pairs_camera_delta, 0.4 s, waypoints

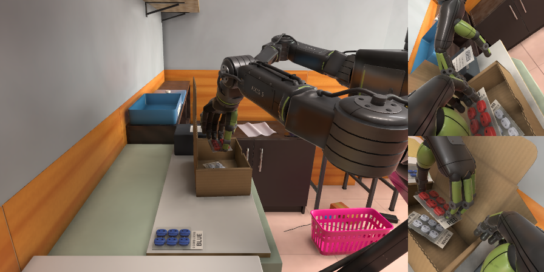R 54 -20 859, -9 99 7, -86 -5 -50, 70, tips 15 4 124, 21 89 125, 4 89 125, -13 90 122, -28 91 109. L 47 12 741, -11 94 32, 18 34 -92, 65, tips 15 -4 124, 21 -83 125, 4 -85 125, -13 -80 122, -27 -84 109. Base. Camera 384, 1 -94 -34

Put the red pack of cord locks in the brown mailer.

R: position x=+0 y=+0 z=+0 rotation rx=+0.0 ry=+0.1 rz=+0.0 thumb thumb_x=+0 thumb_y=+1 thumb_z=+0 index index_x=+0 index_y=+0 index_z=+0 middle middle_x=+0 middle_y=+1 middle_z=+0 ring ring_x=+0 ring_y=+0 ring_z=+0 little little_x=+0 little_y=+0 little_z=+0 | L: position x=+2 y=+40 z=+13 rotation rx=+0.0 ry=-3.0 rz=-1.1 grip=-15 thumb thumb_x=+0 thumb_y=-18 thumb_z=-1 index index_x=+0 index_y=+10 index_z=+0 middle middle_x=+0 middle_y=+6 middle_z=-1 ring ring_x=+0 ring_y=+1 ring_z=+0 | base forward=+0 left=+0 turn_left=+0.0
